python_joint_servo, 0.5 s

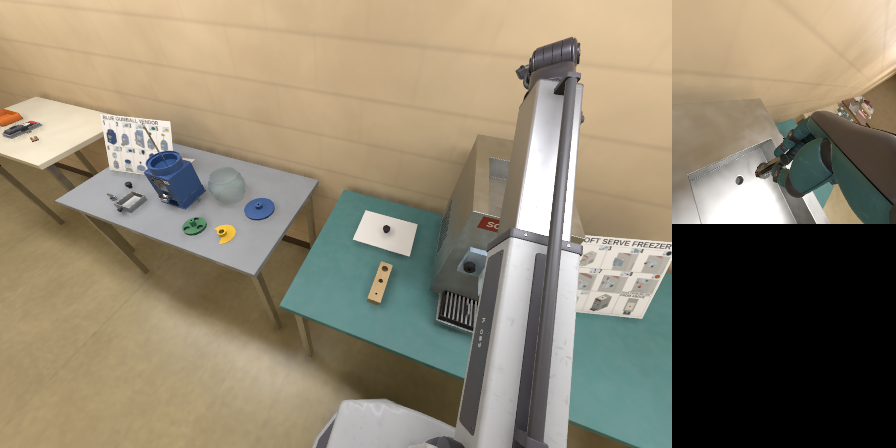R joints 0 112 298 149 91 -127, 841 -88 574, 0 0 -100, 50 -86 0, 8, tips 15 35 122, 23 60 122, 6 58 123, -8 29 64, -17 31 56. Torso joints 704. Base. Head 21 48. Camera 28 199 961, 62 24 -75, 36 -93 0
arm.servo_j([0.001, 1.953, 0.298, 2.596, 1.587, -2.209])
arm.gripper.move(0.008)
arm.move_thumb(0.015, 0.035, 0.122)
arm.move_index(0.023, 0.060, 0.122)
arm.move_middle(0.006, 0.058, 0.123)
arm.move_ring(-0.008, 0.029, 0.064)
arm.move_little(-0.017, 0.031, 0.056)
torso.move(0.704)
base.move(0.000, 0.000, 0.000)
head.move(0.370, 0.846)

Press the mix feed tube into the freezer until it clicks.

arm.servo_j([0.003, 1.852, 0.272, 2.595, 1.498, -2.157])
arm.gripper.move(0.000)
arm.move_thumb(0.015, 0.045, 0.118)
arm.move_index(0.022, 0.056, 0.121)
arm.move_middle(0.006, 0.050, 0.120)
arm.move_ring(-0.008, 0.029, 0.063)
arm.move_little(-0.017, 0.031, 0.057)
